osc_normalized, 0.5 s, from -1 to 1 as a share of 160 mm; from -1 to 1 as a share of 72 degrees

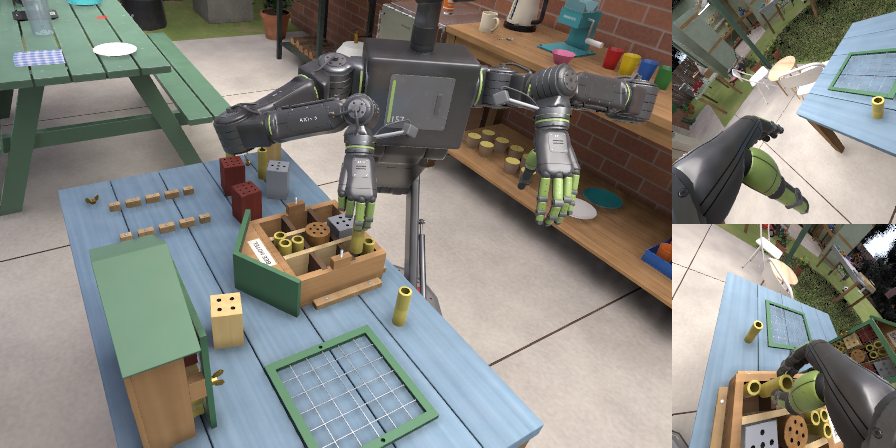R 449 -157 163, -4 2 -100, 100 -3 -4, 20, tips 16 29 125, 21 64 125, 4 65 124, -10 40 67, -22 39 60. L 501 162 267, 0 0 -100, -100 0 0, 96, tips 15 12 123, 21 -106 124, 4 -106 125, -13 -107 122, -28 -104 102. Base. Camera 1280 -285 771, -80 7 -60, 3 100 8

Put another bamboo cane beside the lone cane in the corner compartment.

[0.005, -0.003, -0.066, 0.000, 0.000, 0.000, 0.89, 0.000, 0.000, 0.000, 0.000, 0.000, 0.000, 0.000, 0.000, 0.000, 0.000, 0.000, 0.000, 0.000, 0.000, 0.000, 0.001, 0.002, -0.001, 0.000, 0.000, 0.000, -1.00, 0.000, 0.000, 0.000, 0.000, 0.000, 0.000, 0.000, 0.000, 0.000, 0.000, 0.000, 0.000, 0.000, 0.000, 0.000, 0.000, 0.000, 0.000]
